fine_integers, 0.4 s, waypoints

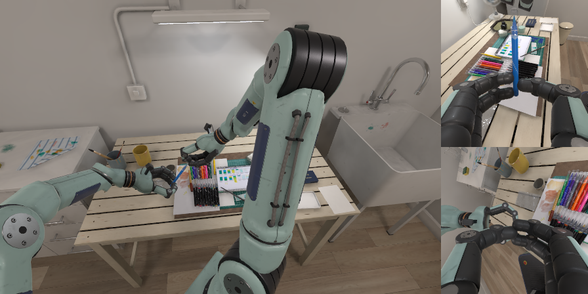R 468 -421 256, 57 41 -71, -31 -70 -65, 0, tips 0 -6 158, 15 5 160, -15 5 159. L 506 -360 147, -35 -74 -57, -91 43 0, 4, tips 0 16 159, 15 -10 160, -15 -11 159. Camera 22 -66 838, 46 -58 -67, -78 -62 0
46792,-42068,25554,-23677,6724,-6351,0,0,-637,15795,1517,530,15959,-1517,511,15941,50612,-36032,14745,12096,-19025,6269,376,0,1592,15861,1517,-965,15987,-1517,-1103,15945

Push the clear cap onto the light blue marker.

46768,-42075,25517,-23796,6623,-5979,0,0,-837,15809,1517,779,15986,-1517,622,15954,49469,-35573,14828,13220,-18096,5683,0,0,72,14932,1517,232,15300,-1517,158,15258
